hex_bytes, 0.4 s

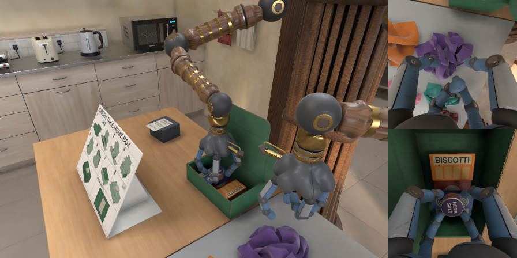R 81 629 759, 0 100 0, -99 0 15, 64, tips 0 -42 179, 42 0 179, 0 42 178, -42 0 179. L 245 506 443, 2 100 0, 6 0 100, 13, tips 0 52 179, 52 0 179, 0 19 131, -13 0 176. Base. Camera 1487, -1 50 87, 100 1 0

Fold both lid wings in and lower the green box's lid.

800800800800800800AB9800800800800800800800800800800800800800800800800800800DDA8008008008008008008017768B579E8007FF800800800
